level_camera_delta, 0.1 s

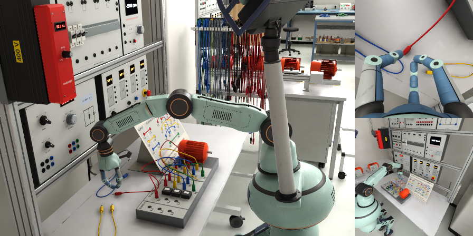R -289 814 1337, 16 99 -3, -13 -1 -99, 19, tips 0 -34 146, 7 4 147, -9 5 146. Base. Camera 881, -1 36 93, 100 3 0

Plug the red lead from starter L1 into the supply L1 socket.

R498509500499502502499t500501500i500501500m500500500 B500500500
